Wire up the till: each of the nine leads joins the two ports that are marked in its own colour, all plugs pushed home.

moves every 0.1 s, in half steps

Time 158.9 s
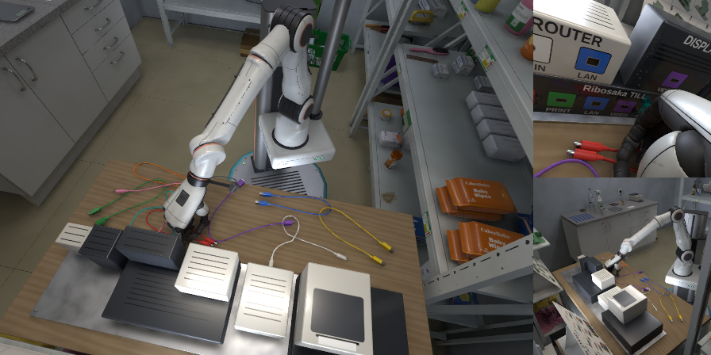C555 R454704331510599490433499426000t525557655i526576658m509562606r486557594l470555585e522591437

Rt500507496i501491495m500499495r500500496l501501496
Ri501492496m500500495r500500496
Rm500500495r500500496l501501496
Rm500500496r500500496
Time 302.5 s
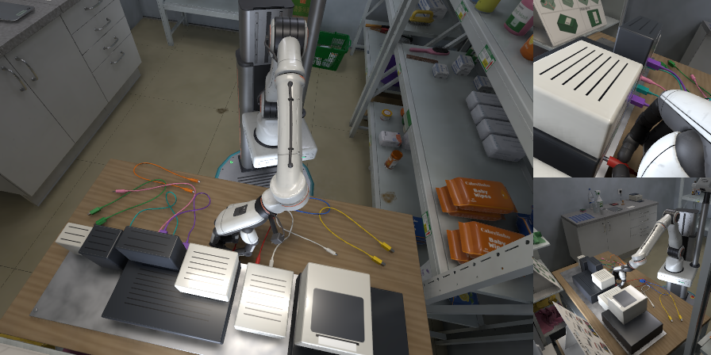C555 R485695312496595469401500513000t524552655i526578657m509564589r485561579l468560572e519593427

Rt503510495i502491495
Rt503512494i502490494
Rt503515493i503487493m500500501
Rt504520489i504482489
R499498496500502500500l501499500
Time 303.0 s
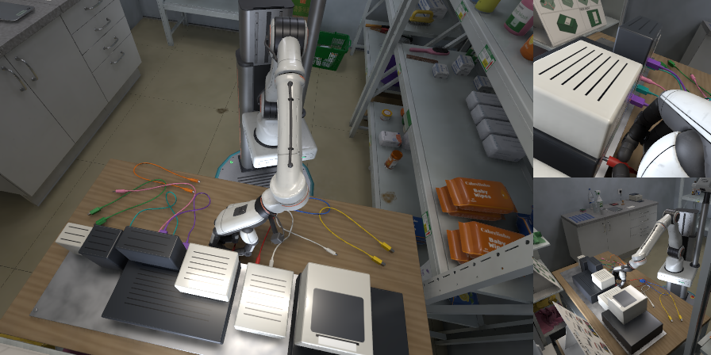C555 R485695312496595469401500513000t525553655i527578657m509564589r485561579l468560572e519593427

R500498493t504521489i504480489
R499498491500502500500
R499498491500502500500
R499498488500502500500
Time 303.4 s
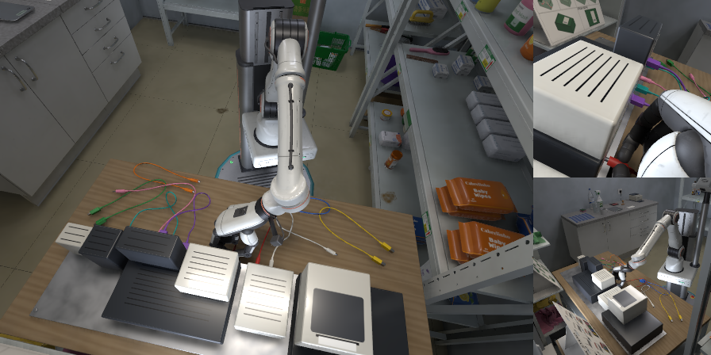C555 R485695312496595469401500515000t524553655i526577658m509564589r485561579l469559572e519593426

R499498488500502500500
hold
hold
R499498491500500500500
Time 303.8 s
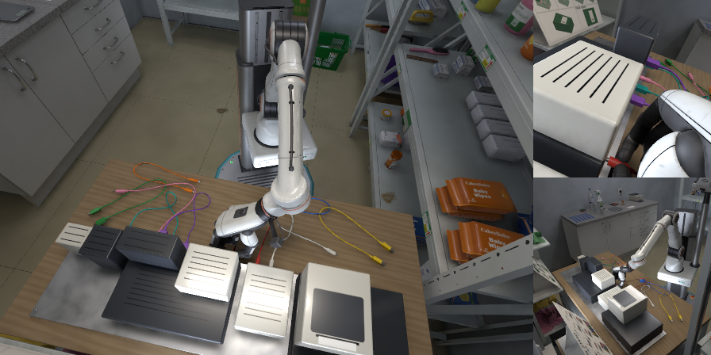C555 R485695311495595469401500516000t524553655i526578658m509564589r485561579l469559572e519594425

Rt505523487i505479486
R499498491503502501500t505525486i505477485
R502496492504502499500t505525485i505477484m500500499
R501496490504504499500
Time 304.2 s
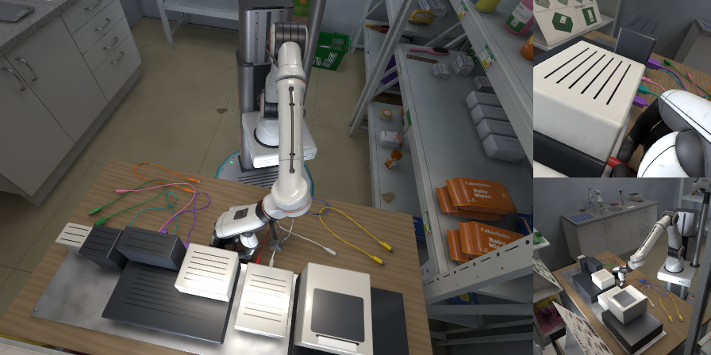C555 R485695310495595471402500518000t524553655i526578658m509564589r485561579l469559572e519594423

hold
R500498493502502499500t506525485
R500498493
hold
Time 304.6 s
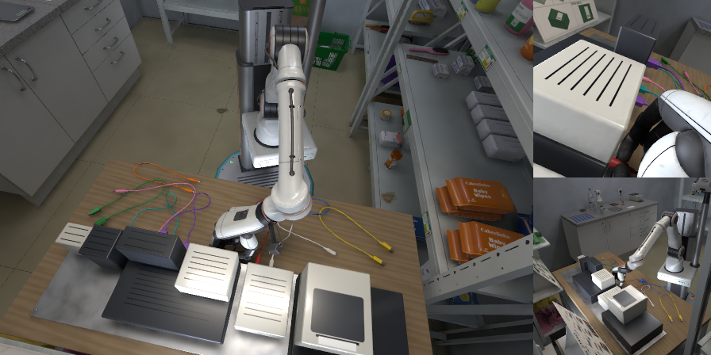C555 R485695310495596472402501520000t524553655i526578658m509564589r485561579l469559572e519595422

hold
R499496491
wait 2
R499498496t503513494i502487493
R500498500t500499500i500499500
Ri500501500
